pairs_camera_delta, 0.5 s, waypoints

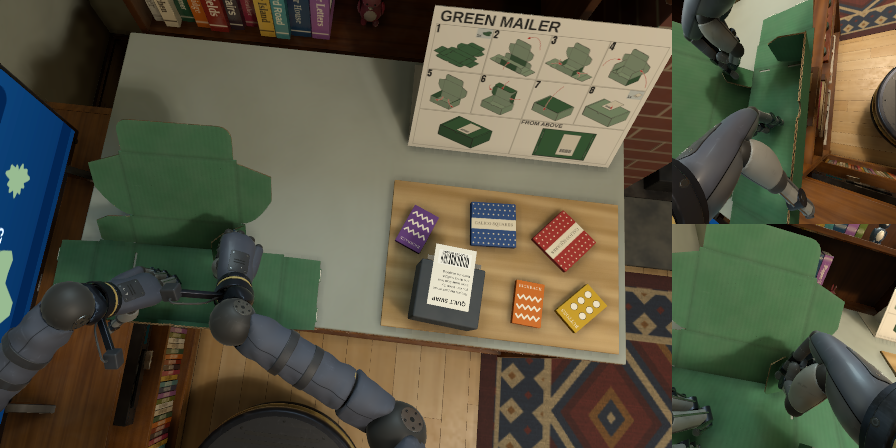R -217 48 1010, -37 0 93, 27 -96 11, 0, tips 21 44 80, 18 46 124, 6 44 75, -10 40 66, -23 39 60. L -361 160 1011, -26 36 89, -80 44 -41, 96, tips 19 27 117, 21 -104 125, 1 -112 123, -12 -107 122, -28 -103 103. Base. Camera 1214, 0 -24 -97

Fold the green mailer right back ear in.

R: position x=-12 y=-14 z=+17 rotation rx=+4.6 ry=+5.5 rz=+0.5 grip=+1 thumb thumb_x=+1 thumb_y=+0 thumb_z=+1 index index_x=-1 index_y=+3 index_z=+1 middle middle_x=+0 middle_y=+0 middle_z=+0 ring ring_x=+0 ring_y=+0 ring_z=+1 little little_x=+0 little_y=+0 little_z=+0 | L: position x=+0 y=+4 z=+12 rotation rx=-2.4 ry=-1.0 rz=+1.0 thumb thumb_x=-3 thumb_y=-1 thumb_z=+0 index index_x=+0 index_y=+0 index_z=+0 middle middle_x=+2 middle_y=-16 middle_z=-4 ring ring_x=+0 ring_y=+0 ring_z=+0 little little_x=+0 little_y=-1 little_z=-1 | base forward=+0 left=+0 turn_left=+0.0
